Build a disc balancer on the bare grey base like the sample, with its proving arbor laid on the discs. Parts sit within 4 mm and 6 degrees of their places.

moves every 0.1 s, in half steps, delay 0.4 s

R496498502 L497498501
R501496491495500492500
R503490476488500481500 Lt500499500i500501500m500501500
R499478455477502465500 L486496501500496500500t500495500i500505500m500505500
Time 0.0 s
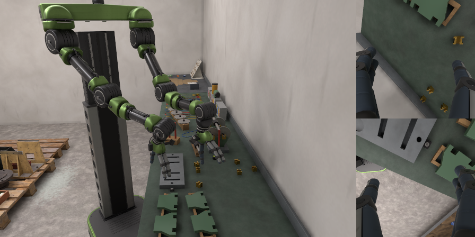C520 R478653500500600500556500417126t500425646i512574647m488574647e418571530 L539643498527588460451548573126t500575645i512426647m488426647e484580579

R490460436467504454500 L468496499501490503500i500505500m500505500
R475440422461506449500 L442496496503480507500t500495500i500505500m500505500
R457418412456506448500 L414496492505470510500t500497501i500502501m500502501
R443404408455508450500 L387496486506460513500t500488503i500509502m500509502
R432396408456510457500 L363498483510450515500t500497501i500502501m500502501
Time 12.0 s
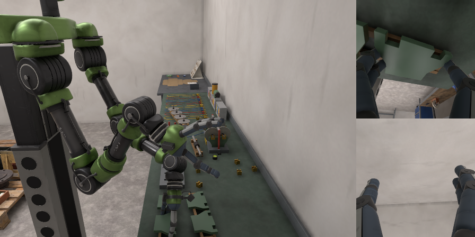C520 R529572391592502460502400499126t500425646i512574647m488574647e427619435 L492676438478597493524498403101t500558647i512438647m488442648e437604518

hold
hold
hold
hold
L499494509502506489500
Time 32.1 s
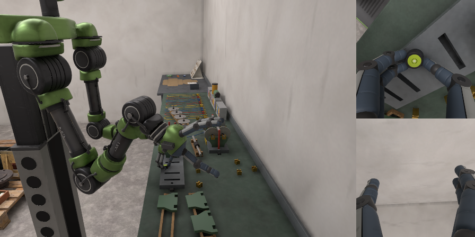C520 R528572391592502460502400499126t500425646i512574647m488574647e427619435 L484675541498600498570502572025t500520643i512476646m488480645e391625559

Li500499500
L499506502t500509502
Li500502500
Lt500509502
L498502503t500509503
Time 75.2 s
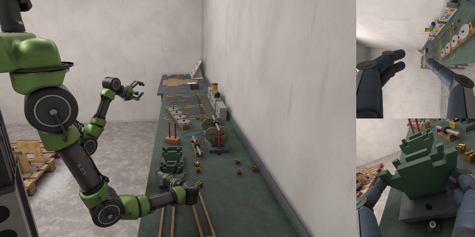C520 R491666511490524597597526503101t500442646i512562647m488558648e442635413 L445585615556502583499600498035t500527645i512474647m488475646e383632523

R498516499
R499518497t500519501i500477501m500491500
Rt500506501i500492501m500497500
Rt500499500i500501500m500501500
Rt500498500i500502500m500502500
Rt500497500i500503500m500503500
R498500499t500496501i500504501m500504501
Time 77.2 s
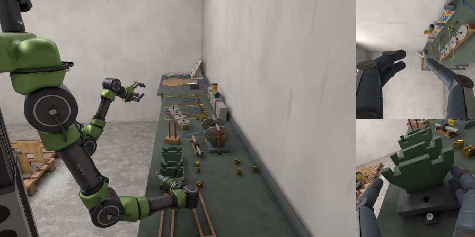C520 R491668507491525597597525503116t500433646i512566646m488566646e442635413 L447587612559503581494600501033t500526645i512476646m488475646e382633521

R576406408480530425500 L578576397529558552500
R576406408478532428500 L578576397530560551500
R576406408475534433500 L579576396532560552500
R576406408473534437500 L579574396535562551500
R576406408473534440500 L579574396535564551500
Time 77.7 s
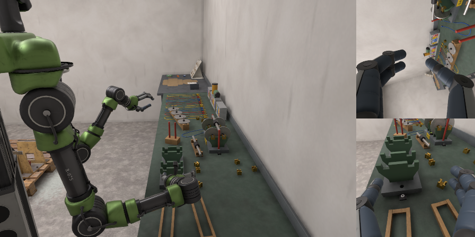C520 R504654488516532593598486488117t500433646i512566646m488567646e432638405 L461601593581513558467591525034t500526645i512475646m488475646e379636511

R578406409471534443500 L580572398536566549500
R578408409472536446500 L580572398537566550500
R578408409470536449500 L581572397538566549500
R577408411470536452500 L582574395540568550500
R577408411471536455500 L582574395540570550500
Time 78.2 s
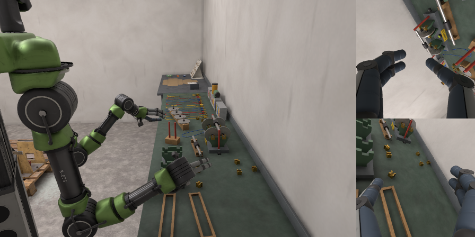C520 R521634468553532579575439475117t500433646i512566646m488567646e427638402 L478618570590536524457565563034t500526645i512475646m488475646e378637505

R577408411470538456500 L583572396542570551500
R578408409470538461500 L583572396542572551500
R578408409470538464500 L584572394542572551500
R580408410471538466500 L583574393543574553500
R579410412472538469500 L584574392544574555500
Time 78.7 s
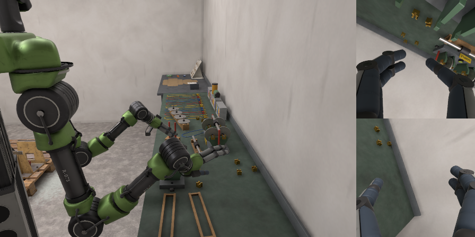C520 R538614448580523555542412476117t500433646i512566646m488567646e432638402 L495634547577564496480529594034t500526645i512475646m488475646e385636504

R572416419473536472500 L583572393544574559500
R562424428477532477500 L582568395543574561500
R548440443481526481500 L573560406537566562500
R535454458487518487500 L562552420532558559500
R517474475492512493500 L545540441524544549500
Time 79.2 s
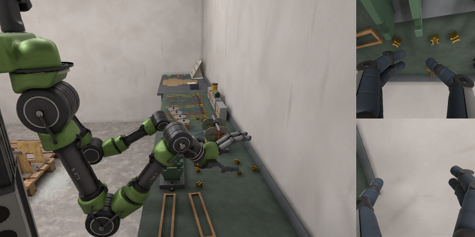C520 R556595428596510527513401490117t500433646i512566646m488567646e445636404 L513651524541591489528499596034t500526645i512475646m488475646e402630502

L529528459518532536500
R497494498498502499500 L513516478509518520500
L502506492504508509500
hold
hold
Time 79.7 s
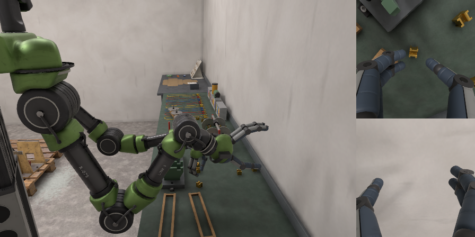C520 R565585417599502511502400500117t500433646i512566646m488567646e455632405 L526663507497600505568498574034t500526645i512475646m488475646e427615494

hold
hold
hold
R496498502
R495498504 L496496502
hold
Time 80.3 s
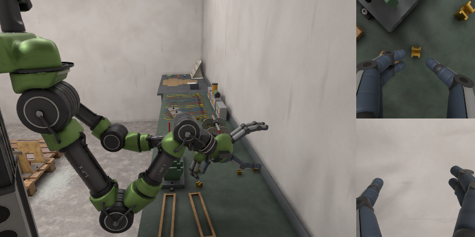C520 R565584417599502511502400501117t500433646i512566646m488567646e455632405 L527665505491599509572500570034t500526645i512475646m488475646e433609492

hold
L495498501
hold
hold
L497516501
L497534501501500498500
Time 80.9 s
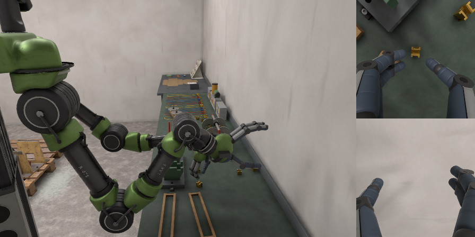C520 R565585417599502511502400501117t500433646i512566646m488567646e455632405 L527664505491599508572500570034t500526645i512475646m488475646e432609492

L497554501501498498500
L497564501
L497560501
L497550501
L497528501
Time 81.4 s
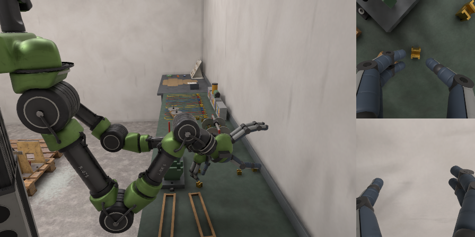C520 R565585417599502511502400501117t500433646i512566646m488567646e455632405 L527668505492599509571500570034t500526645i512475646m488475646e432609492

hold
L495502501
Lt500497500i500503500m500503500
Lt500492500i500507500m500507500
L497498501t500493498i500505499m500505499
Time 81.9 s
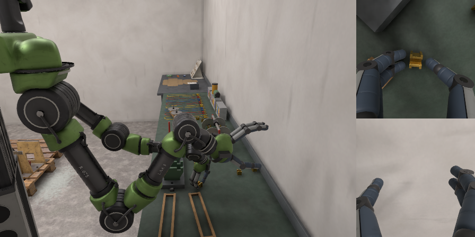C520 R565585417599502511502400501117t500433646i512566646m488567646e455632405 L527679505492599509571500571034t500526645i512475646m488475646e434608492

Lt500498500i500502500m500502500
Lt500497501i500504501m500504501
Li500503501m500503501
Li500504500m500504500
Lt500493497i500506498m500506498
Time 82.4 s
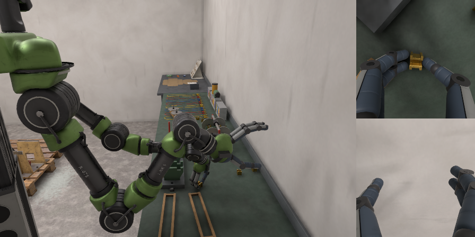C520 R565585417599502511502400501117t500433646i512566646m488567646e455632405 L527679505492599509571499571022t500520644i512480646m488480646e433608492

Lt500485493i500512495m500512495
Lt500481491i500515494m500515494
L497494501i500515494m500515494
L497484501t500480490i500517493m500517493
L497468501t500479490i500518493m500518493
L497452501i500519492m500519492
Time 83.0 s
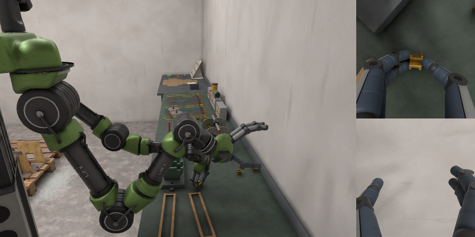C520 R565585417599502511502400501117t500433646i512566646m488567646e455632405 L527679505492599509571499571016t500517645i512484646m488483646e433608492

L496440500t500479490
L496442500
L497450501
L497470501
L497484501
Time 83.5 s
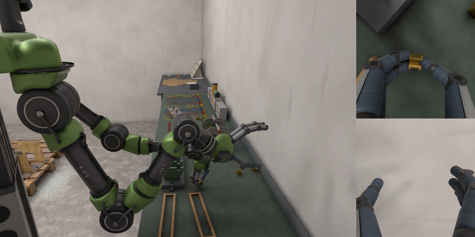C520 R565585417599502511502400501117t500433646i512566646m488567646e455632405 L527675506492599509571499571014t500515644i512484646m488484646e433609492

hold
hold
hold
L489488514501494494500
L481476528502488489500
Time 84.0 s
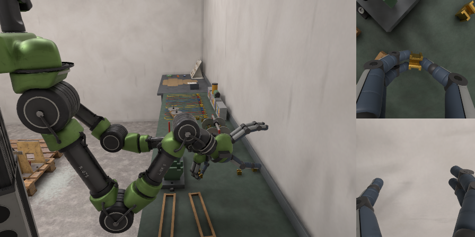C520 R565585417599502511502400501117t500433646i512566646m488567646e455632405 L527666505492599509571499571014t500515644i512484646m488484646e432610492

L467462550505478484500
L457452568506470483500
L445446588509460482500
L438442603509452485500
L433444612509444489500
L432450618510440495500
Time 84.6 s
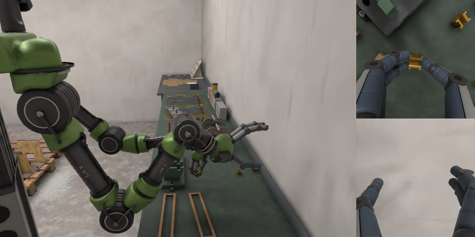C520 R565585417599502511502400501117t500433646i512566646m488567646e455632405 L524663511497599510565494576014t500515644i512484646m488484646e426615494

L432460620509436501500
L432472620509436508500
L439488610509440512500
L446506594508448514500
L463522562505464510500t500480491
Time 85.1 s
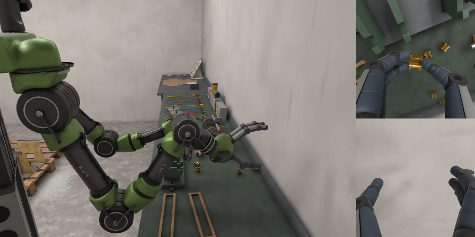C520 R565585417599502511502400501117t500433646i512566646m488567646e455632405 L513652530503599515536485592014t500515644i512484646m488484646e421619499

L479532534
L490526513
L495514504502498501500
hold
hold
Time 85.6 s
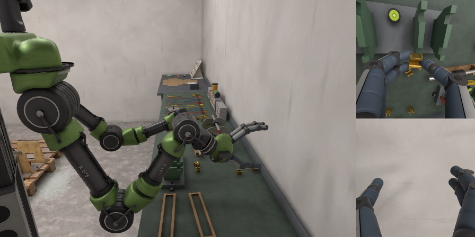C520 R565585417599502511502400501117t500433646i512566646m488567646e455632405 L501652553488597519496480598014t500515644i512484646m488484646e424616508

hold
L500504500
L501510503501502498500
L500510504
L498506508
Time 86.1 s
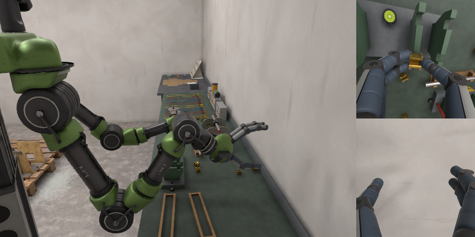C520 R565585417599502511502400501117t500433646i512566646m488567646e455632405 L500654554487597520495479598014t500516644i512484646m488484646e424616508

L497502510491500499500
L497500510479500499500
L497502510469500498500
L498502508466500498500
L497502505473500498500
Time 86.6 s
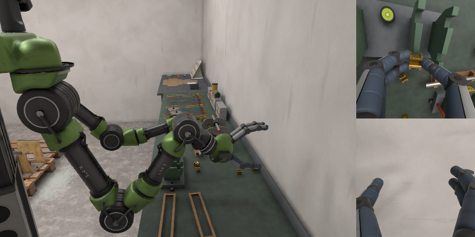C520 R565585417599502511502400501117t500433646i512566646m488567646e455632405 L501656555488597520496480598014t500516644i512484646m488484646e424616508

hold
hold
hold
hold
L497508501
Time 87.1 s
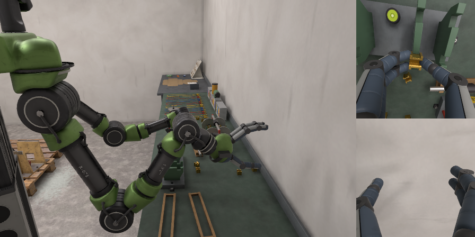C520 R565585417599502511502400501117t500433646i512566646m488567646e455632405 L501657556488599501495498600014t500516644i512484646m488484646e426613513

L497518501t500485494i500514494m500515494
L497518501t500495498i500505498m500505498
Lt500501500i500499500m500499500
Lt500502500i500498500m500498500
Lt500503500i500497500m500497500
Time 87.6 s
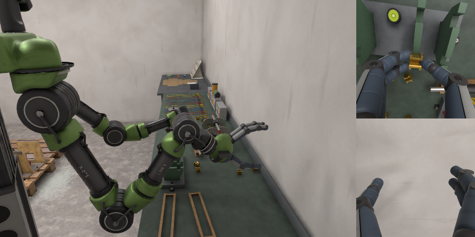C520 R565585417599502511502400501117t500433646i512566646m488567646e455632405 L501658556488599500495499600014t500516644i512484646m488484646e426613514

Lt500504500i500496500m500496500
hold
Li500496500m500497500
Lt500502500m500498500
Lt500502501
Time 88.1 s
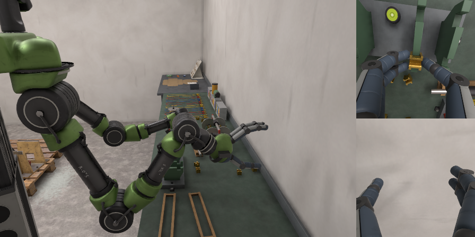C520 R565585417599502511502400501117t500433646i512566646m488567646e455632405 L501660556488599500495499600021t500519644i512482646m488481646e425614514

Lt500502501m500499500
Lt500502501
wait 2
R491510499490490501500t500507499i500490500m500491500 L497478501
R485526498478480505500t500511499i500487500m500488500 L493458503499496497500
R477550496461464511500t500511499i500487500m500488500 L480432518498484485500
R472566497445450514500t500512500i500487500m500488500 L461418535493468468500
R467582497433438518500t500513500i500487500m500488500 L439410555489450449500
